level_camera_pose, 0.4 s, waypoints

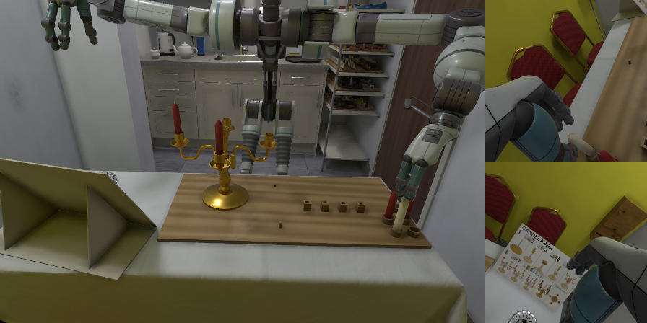R -469 81 900, 0 100 0, -16 0 -99, 119, tips 21 -14 152, 30 130 154, 6 130 155. L 435 402 640, 0 100 0, 66 0 75, 31, tips 21 -32 153, 34 -83 154, 9 -84 154. Base. Camera 565, 1 46 89, 100 -1 0
R383520475500600500484500401119t500500500i500500500m500500500 L609601410500600500566500575031t500500500i500500500m500500500 B500500500

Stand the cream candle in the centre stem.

L609609410500600500566500575016t500493500i500508500m500508500
